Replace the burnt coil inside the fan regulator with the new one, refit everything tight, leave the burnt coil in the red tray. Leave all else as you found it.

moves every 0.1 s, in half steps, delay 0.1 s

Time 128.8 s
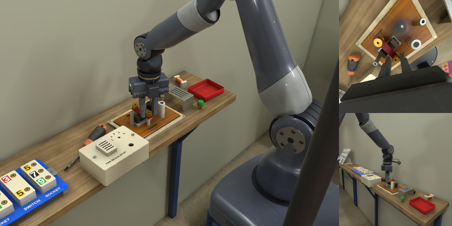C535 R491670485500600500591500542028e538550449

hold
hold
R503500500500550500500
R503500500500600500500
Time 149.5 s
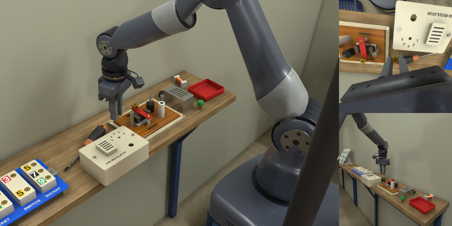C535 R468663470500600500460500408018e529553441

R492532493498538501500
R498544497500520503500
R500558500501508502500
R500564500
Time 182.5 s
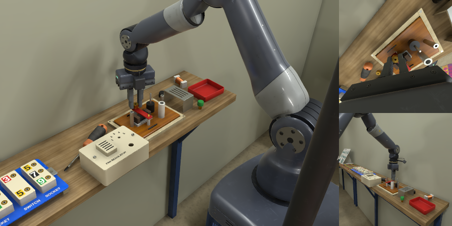C535 R480669495500600500591500541017e532557454

R503492500
R503490500
hold
hold
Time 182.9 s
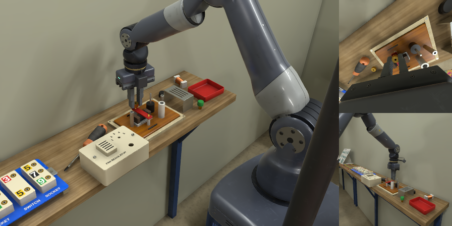C535 R480668495500600500581500558017e532556454

hold
R500482497500504500500
R496466495500510500500
R490466490500528500500
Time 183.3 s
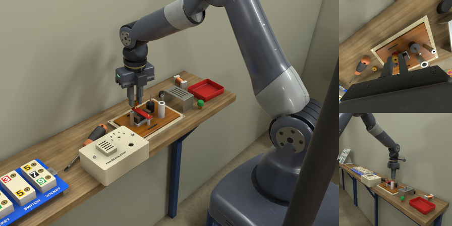C535 R480667495500600500582500557017e533556453

R484476482500546500500
R475488474498564501500
R469494471498576501500
R467500470500582500500
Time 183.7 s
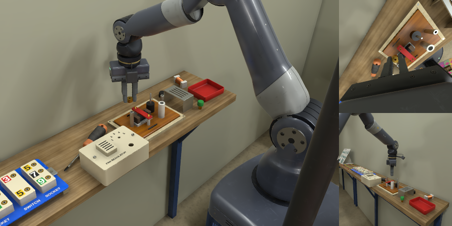C535 R475662490500600500598500520017e533554450

R467506470500582500500
R467510470498582501500
R466510473498582501500
R465512472498584501500
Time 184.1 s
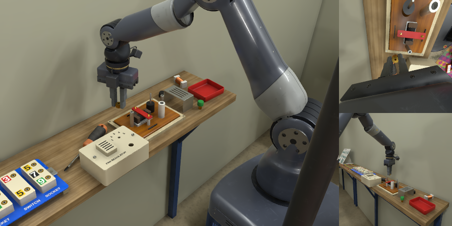C535 R467663484500600500592500461017e528556448

R463514473500584500500
R462514474500582500500
R462514474498582501500
R460512475498584501500
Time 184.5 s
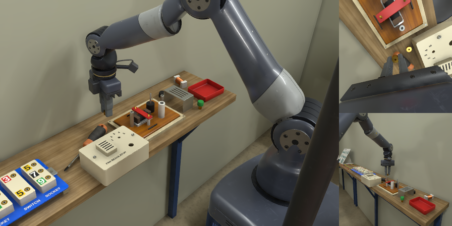C535 R460666479500600501558500419017e523560446

R460512478498584501500
R460512478498584501500
R460512478498582501500
R457516478498582501500
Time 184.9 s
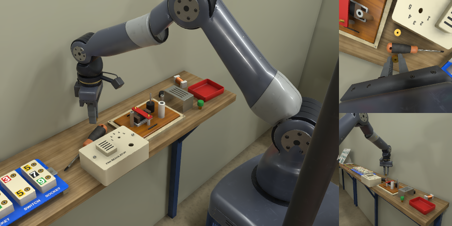C535 R449670474500600500492500400017e516565445

R460522481499580498500
R466530483499566498500
R475538487498552501500
R487536493500532503500
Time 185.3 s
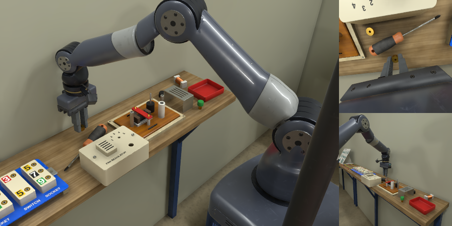C535 R441676470501600500442500418017e510573444

R495530497501514502500
R502522499500504500500
R503514500500502500516
hold
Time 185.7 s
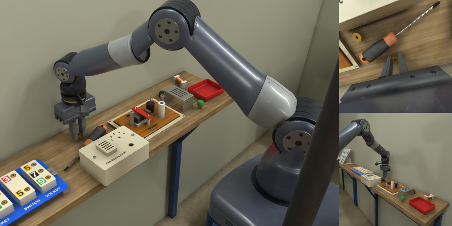C535 R439682469500600500434500425017e507578444

R503500500
hold
hold
hold
R502480499500500500495
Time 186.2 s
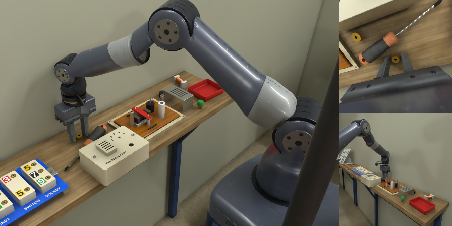C535 R439683469500600500433500426033e506578444

R506460501
R521450507
R541450516
R562454527
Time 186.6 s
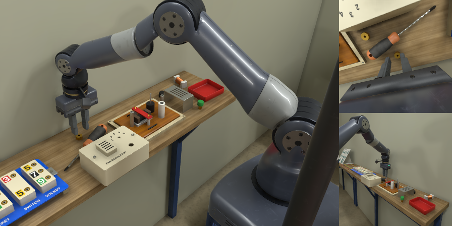C535 R442675470500600500433500426028e509574444

R580460537
R591464541
R593466541
R592468540500498500500
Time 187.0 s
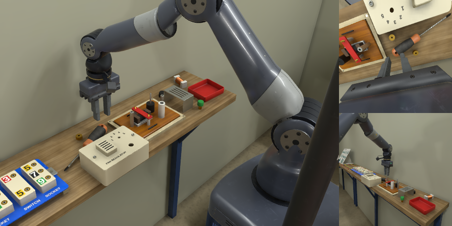C535 R456667477500600500433500426028e520562446

R591470541
R586480539
R578494535502500499500
R561504526
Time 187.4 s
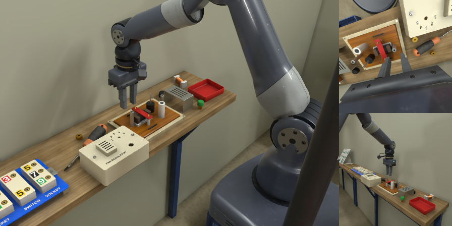C535 R475662485500600499434499425028e533553448

R541508516
R524506511
R512504506
R507502502
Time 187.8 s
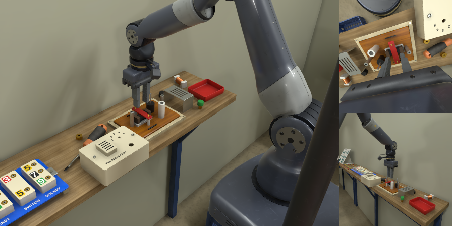C535 R485663489500600500434500425028e537551449

hold
hold
hold
R503512500
R503526500
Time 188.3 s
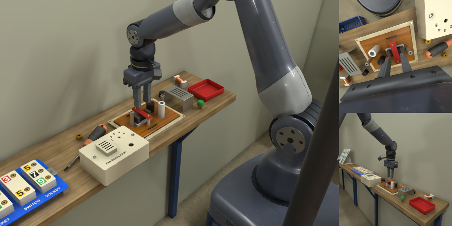C535 R486663490500600500434500425028e538551449

R503532500501502502500
R501532502
R503526500
R503516500
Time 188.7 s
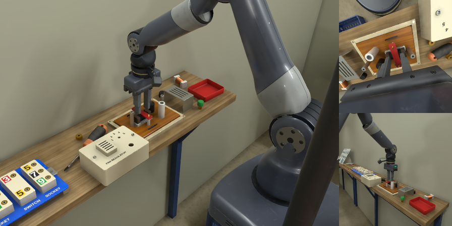C535 R486669490500600501433500425028e535553451

R503506500
hold
R501500502500500500472
hold
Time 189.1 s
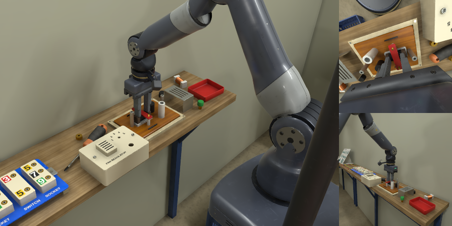C535 R486672490500600501433500425028e534554452

R502502499
hold
hold
hold
R503482500
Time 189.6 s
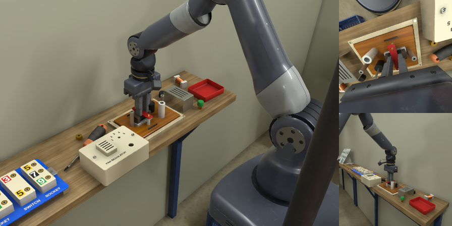C535 R486672490500600501433500425017e534554452

R502464499
R492450493
R479452486
R457464471
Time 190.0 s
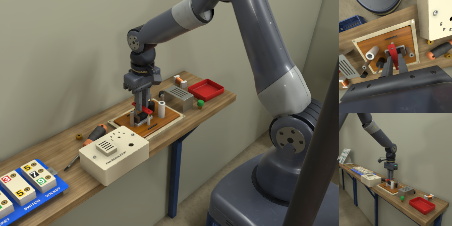C535 R485666490500600501433500425017e536552450

R435482459
R421500450
R416512449498500501500
R416520449
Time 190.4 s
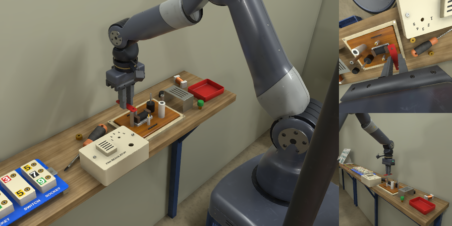C535 R472662482500600501433501426017e531553446

R414524448
R416524449
R415526447
R416524449
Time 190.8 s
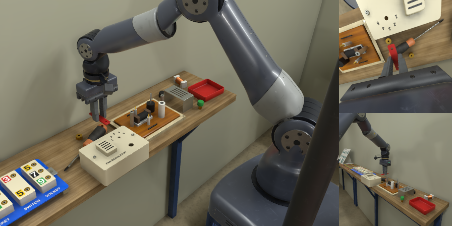C535 R453667471500600501433501426017e519562443

R421524450
R436522461
R452524471
R472532484
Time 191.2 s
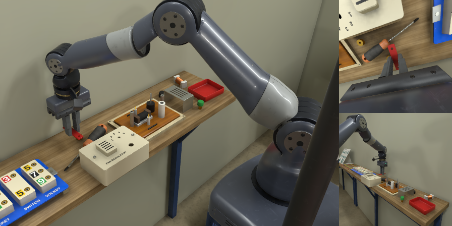C535 R436672461500600501433501426017e508573439

R492540493
R502538499
R503528500
R503518500
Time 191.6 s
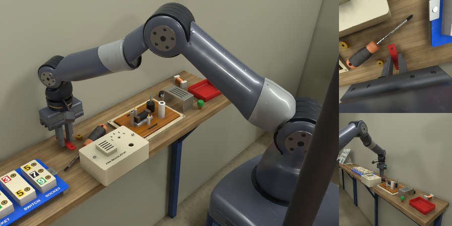C535 R432680459500600501433500426017e503580438

R503512500500500500512
hold
hold
R503498500
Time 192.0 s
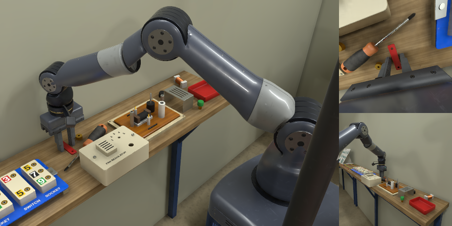C535 R432684459500600500433500426029e503581439

hold
hold
R503478500500500500506
R506458501500502500500
R516448508501510502500
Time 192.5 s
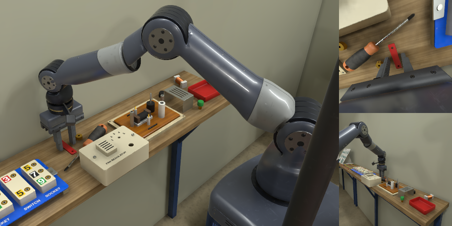C535 R432682459500600500433500426033e503581439

R532452518500522500500
R554456534498542501500
R577462546498560501500
R588466553500568500500
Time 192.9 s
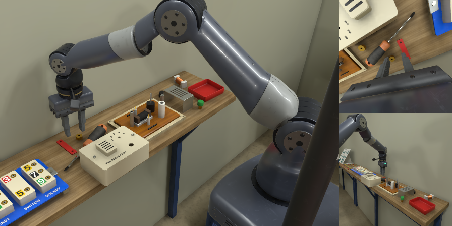C535 R441671464499600500418500443035e509571440

R592468555499570498500
R593468557499570498500
R596468557500572500500
R596472557500574500500
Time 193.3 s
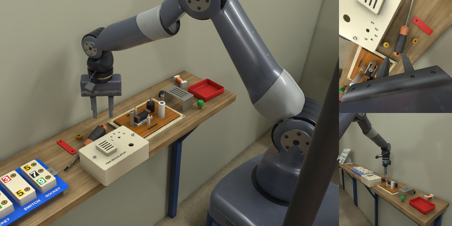C535 R460665476500600500400500492035e522560444

R596480557499574498500
R590498556499572498500
R585514553500566500500
R566518539500550500500
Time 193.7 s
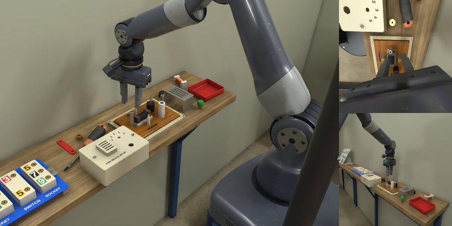C535 R480662488500600500411500545035e534553448

R549516530500536500500
R528510516500522500500
R516504508500510500500
R508500504502504499500
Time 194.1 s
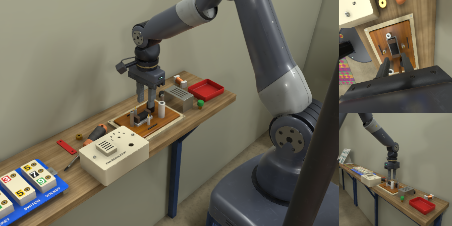C535 R489666493499600500424500565035e538552452

hold
R502500499500500500500
hold
hold
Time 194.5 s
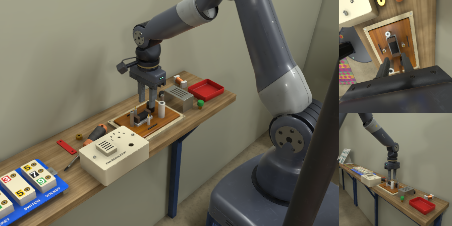C535 R489666494500600500425500566035e538552452

hold
R500512500
R500528500
R502536499500502500500
R502536499
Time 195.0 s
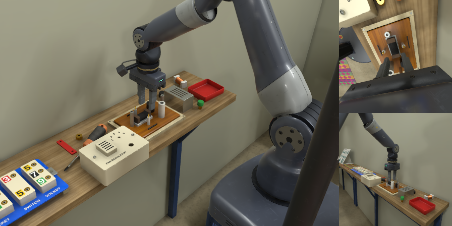C535 R489668494500600500425500566035e537553453

R502528499
R502518499
hold
hold
